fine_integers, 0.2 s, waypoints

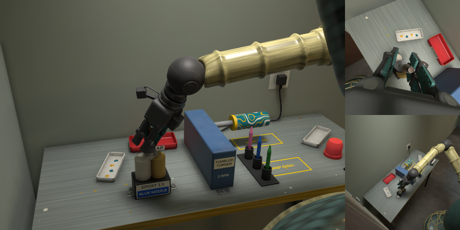R 707 4 165, 43 29 -86, 55 -83 0, 31. Camera -46 263 613, 83 -37 -43, -41 -91 -1
70728,450,16506,-27601,-8341,-7638,3067

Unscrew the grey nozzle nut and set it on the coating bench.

70722,600,16385,-27221,-9303,-7503,24
